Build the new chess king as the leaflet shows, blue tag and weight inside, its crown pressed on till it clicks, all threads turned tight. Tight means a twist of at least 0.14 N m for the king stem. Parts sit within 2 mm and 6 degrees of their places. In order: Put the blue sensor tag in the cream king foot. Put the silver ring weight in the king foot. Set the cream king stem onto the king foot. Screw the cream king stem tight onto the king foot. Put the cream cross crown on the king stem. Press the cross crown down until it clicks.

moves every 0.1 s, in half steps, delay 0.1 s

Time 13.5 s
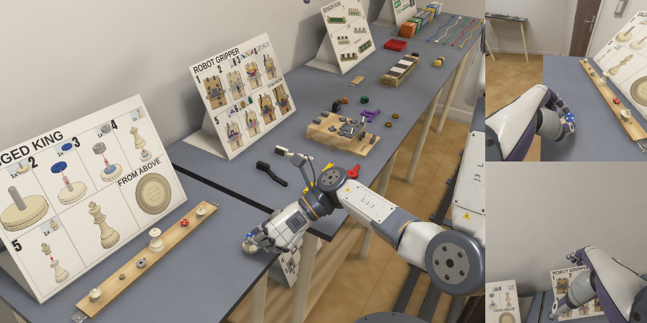C534 R532558523431566469448485584096t515488623i521606624m504606625r487607622l472604602e640545570 L509671423440572534549500587007t515469624i515437625m506455564r490457557l479459552e586617358

L502506500
L500508500
L500514500
L500516500e494500503
L500514500
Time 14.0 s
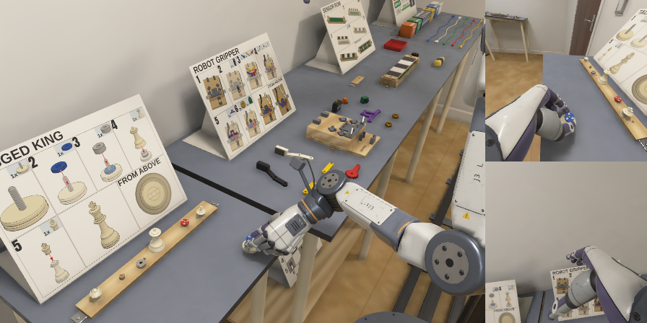C534 R532558523431566469448485584096t515488623i521606624m504606625r487607622l472604602e640545570 L510674423440572534549500587007t515469624i515437625m506455564r490457557l479459552e586618359

L500510500
L500506500
hold
L500502500
hold
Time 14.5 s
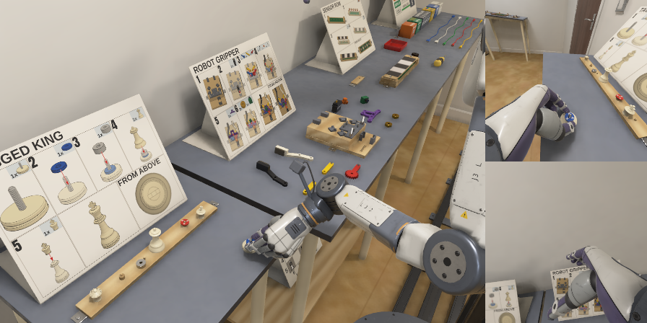C534 R532558523431566469448485584096t515488623i521606624m504606625r487607622l472604602e640545570 L510675423440572534549500587007t516469624i515437625m506455564r490457557l479459552e586618359

hold
Lt500496499i500503499m500500501r500501501l500500501
Lt500506501i499492502m500500502
Lt499520503i499478503m500499503r500501502l500500501
Lt498535501i498468501m500501507l500500502
Lt500536497i500470498m500501504r500501506l501503503
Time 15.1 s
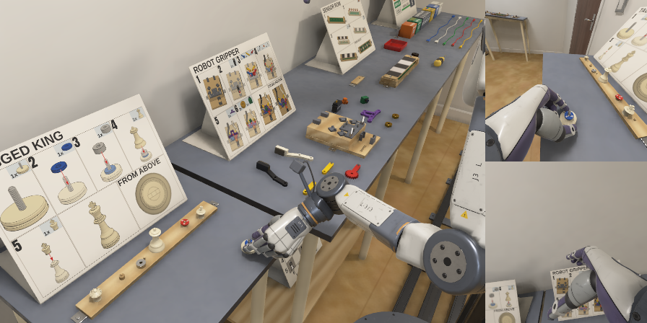C534 R532558523431566469448485584096t515488623i521606624m504606625r487607622l472604602e640545570 L510675423440572534549500587037t515487627i514416628m506455568r490459559l478459553e586618359

Lt500525496i501478496m500500505r500500505l500502505
Lm500500504l500501504
Lr500500502
Ll501500502
Lr500501501
Lr500501501
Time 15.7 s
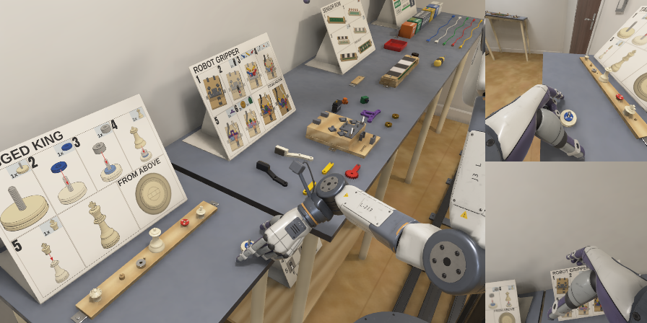C534 R532558523431566469448485584096t515488623i521606624m504606625r487607622l472604602e640545570 L510675423440572534549500587072t515512623i515395624m506456574r490460565l479461560e586618359

hold
L498488500t500485501i500516500
L496468498500504500500t500484500i500517498
L483460494494510499500t500486498i500514495
L464472488487522495500t500491493i501513484
L450488486483530494500t501488485i501512485
